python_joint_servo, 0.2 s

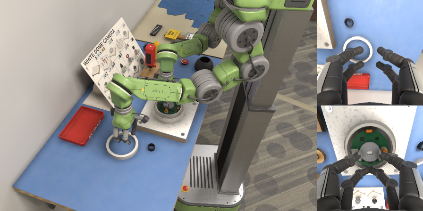R joints -51 -31 67 71 128 138 106, 296 71 117, 0 0 -100, 29 96 0, 38, tips 19 -27 146, 18 27 146, -18 4 146, -18 -7 146. L joints 20 -28 80 58 57 -143 -69, 435 326 169, 0 0 -100, 26 97 0, 27, tips 19 22 147, 18 -22 146, -18 -21 146, -18 22 147. Torso joints 834. Base. Camera 292 990 1042, 2 -69 -72, -100 -5 2
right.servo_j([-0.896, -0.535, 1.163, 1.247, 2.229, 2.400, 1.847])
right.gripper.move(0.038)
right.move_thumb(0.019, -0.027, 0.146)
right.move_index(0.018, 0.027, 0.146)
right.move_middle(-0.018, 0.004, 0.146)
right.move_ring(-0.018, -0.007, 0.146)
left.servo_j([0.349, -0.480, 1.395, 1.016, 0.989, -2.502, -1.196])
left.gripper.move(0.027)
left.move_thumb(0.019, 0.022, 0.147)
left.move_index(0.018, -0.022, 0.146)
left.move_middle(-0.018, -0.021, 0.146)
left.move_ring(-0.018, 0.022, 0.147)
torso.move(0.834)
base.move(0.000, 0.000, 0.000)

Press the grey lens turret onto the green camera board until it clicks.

right.servo_j([-0.894, -0.534, 1.168, 1.244, 2.227, 2.406, 1.843])
right.move_ring(-0.018, -0.009, 0.146)
left.servo_j([0.349, -0.479, 1.393, 1.016, 0.988, -2.501, -1.196])
left.move_thumb(0.019, 0.023, 0.146)
left.move_ring(-0.018, 0.021, 0.147)
